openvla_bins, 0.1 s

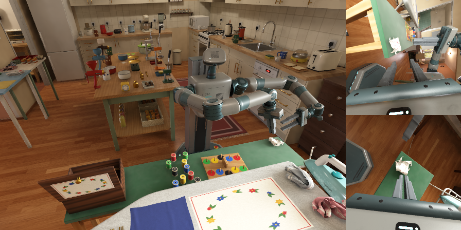R 616 101 1164, 33 83 45, 59 19 -78, 7. L 741 71 1263, -91 42 -4, -33 -76 -56, 50. Base. Camera 1633, -3 -84 -54

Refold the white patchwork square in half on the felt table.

129 129 128 132 134 133 19 117 129 124 127 134 134 100 128 128 128
